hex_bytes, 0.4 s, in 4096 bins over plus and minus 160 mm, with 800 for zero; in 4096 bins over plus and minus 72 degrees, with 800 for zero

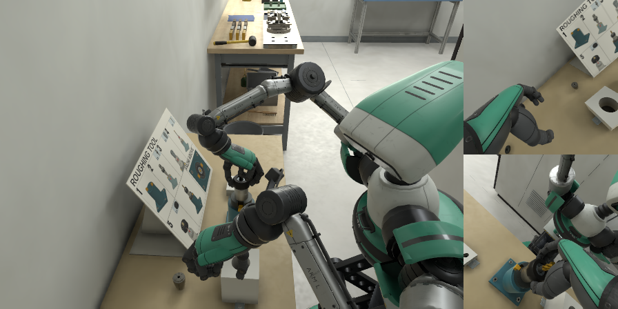R 19 603 763, -1 100 1, 100 1 8, 43, tips 12 16 124, 24 74 125, 7 74 125, -10 43 56, -22 42 51. L -31 536 411, 0 100 -1, 98 0 -20, 61, tips 15 -9 124, 24 -84 125, 7 -85 125, -10 -40 66, -21 -39 59. Base. Camera 1652, -1 56 83, 100 2 0

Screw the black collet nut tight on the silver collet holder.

8028007F68047F9A37B5E81680C8038008008008008008008008008008008008008008008008008008005EA800800800800800800800800800800800800800800800800800800
